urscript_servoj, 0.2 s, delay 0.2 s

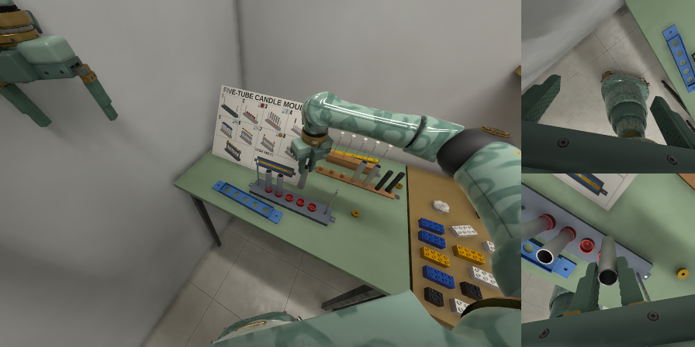R joints 82 45 -80 96 116 -112 81, 501 -246 959, -1 -2 -100, 10 -99 2, 22. L joints 123 41 -97 80 155 -131 87, 523 272 1201, 0 1 -100, 0 -100 -1, 110. Torso joints 344. Base. Camera 141 -16 1379, 66 -14 -74, -21 -98 0
servoj([1.4327, 0.7910, -1.3927, 1.6783, 2.0283, -1.9613, 1.4084]) # right
rq_move(204) # right
servoj([2.1469, 0.7201, -1.6953, 1.3916, 2.7066, -2.2844, 1.5179]) # left
rq_move(0) # left
set_torso([0.344])
set_base([0.000, 0.000, 0.0000])

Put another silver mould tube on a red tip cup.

servoj([1.4507, 0.7078, -1.4307, 1.7162, 2.0272, -1.9546, 1.5292]) # right
rq_move(223) # right
set_base([0.000, 0.000, 0.0004])
